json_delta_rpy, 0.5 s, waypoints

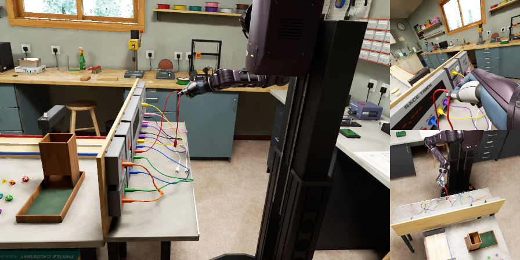R 315 -293 294, 80 22 -56, 25 -97 -1, 0, tips 23 41 104, 15 39 104, 5 37 57, -8 34 51, -18 34 46. Base. Camera 357 863 611, -9 -92 -38, -100 7 6

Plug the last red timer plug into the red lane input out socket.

{"arm": {"position": {"x": 0.0, "y": 4.7, "z": 1.4}, "rotation": {"roll": -0.3, "pitch": 0.1, "yaw": 0.0}, "thumb": {"thumb_x": -9.0, "thumb_y": 5.3, "thumb_z": -1.8}, "index": {"index_x": 0.7, "index_y": -4.4, "index_z": -1.4}, "middle": {"middle_x": 0.0, "middle_y": 0.0, "middle_z": 0.7}, "ring": {"ring_x": 0.0, "ring_y": 0.0, "ring_z": -0.1}, "little": {"little_x": 0.3, "little_y": 0.1, "little_z": -0.1}}, "base": {"forward": 0.0, "left": 106.2, "turn_left": -0.1}}
